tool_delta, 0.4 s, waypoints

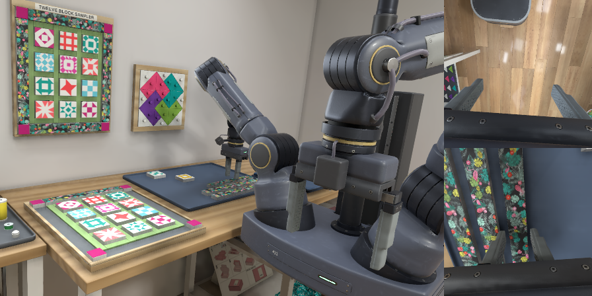R 77 379 1372, 0 100 -1, -71 0 71, 39. L 164 192 425, 0 100 0, 70 0 -71, 110. Base. Camera 421, 2 19 98, 100 -9 0

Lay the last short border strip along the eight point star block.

R501499519500500500500
